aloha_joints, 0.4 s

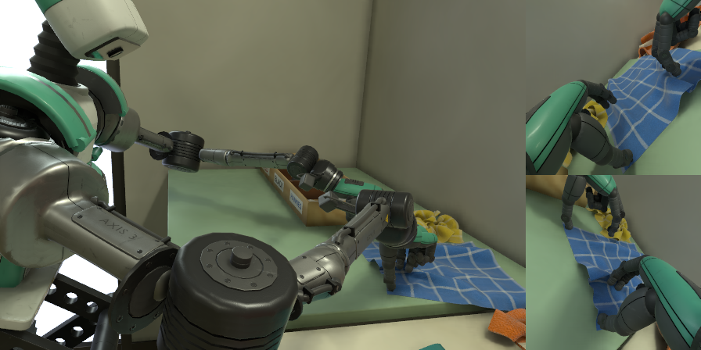R joints 85 44 -75 92 68 -41 10, 656 -83 23, 18 15 -97, 75 62 24, 45, tips 15 17 125, 24 77 125, 6 77 125, -10 40 66, -22 39 59. L joints 73 39 -62 91 41 -38 27, 697 71 34, 37 -20 -91, -79 44 -42, 75, tips 14 -1 124, 23 -92 125, 6 -92 125, -9 -40 66, -21 -39 59. Torso joints 139. Base. Camera 261 -688 377, 22 94 -26, 98 -21 4
[1.272, 0.674, -1.085, 1.593, 0.719, -0.656, 0.477, 0.78, 0.014, -0.001, 0.124, 0.023, -0.092, 0.125, 0.006, -0.092, 0.125, -0.009, -0.040, 0.066, -0.021, -0.039, 0.059, 1.479, 0.770, -1.306, 1.607, 1.186, -0.710, 0.169, 0.47, 0.015, 0.017, 0.125, 0.024, 0.077, 0.125, 0.006, 0.077, 0.125, -0.010, 0.040, 0.066, -0.022, 0.039, 0.059, 0.139, 0.000, 0.000, 0.000]

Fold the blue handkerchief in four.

[1.240, 0.743, -1.076, 1.674, 0.736, -0.648, 0.477, 0.81, 0.016, 0.001, 0.124, 0.023, -0.092, 0.125, 0.006, -0.092, 0.125, -0.010, -0.040, 0.065, -0.021, -0.039, 0.059, 1.476, 0.769, -1.307, 1.604, 1.185, -0.705, 0.168, 0.49, 0.016, 0.015, 0.125, 0.024, 0.076, 0.125, 0.006, 0.076, 0.125, -0.010, 0.040, 0.066, -0.021, 0.039, 0.059, 0.139, 0.000, 0.000, 0.000]
